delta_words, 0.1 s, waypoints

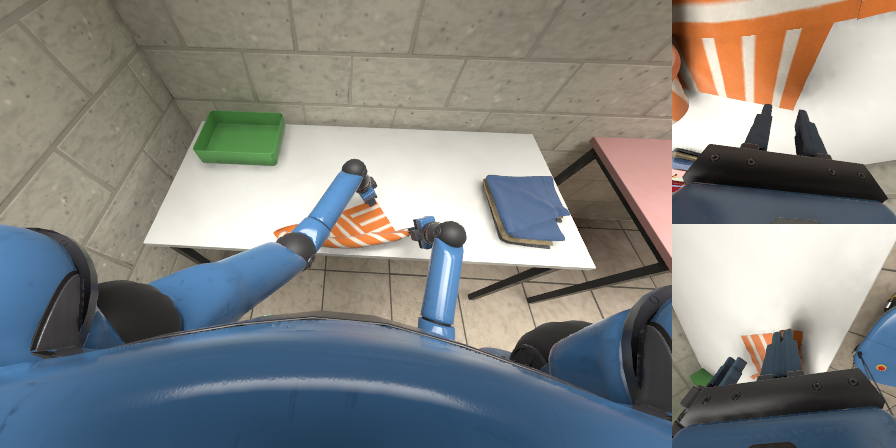R 274 745 369, -9 87 49, 25 50 -83, 3. L 130 766 519, 33 93 17, -45 0 89, 34. Base. Head 5 62. Camera 833, 0 88 47, 100 0 0

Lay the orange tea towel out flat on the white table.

R up 1 open 1 L right 13 down 7 near 1 cw 2 B501500500 E499500
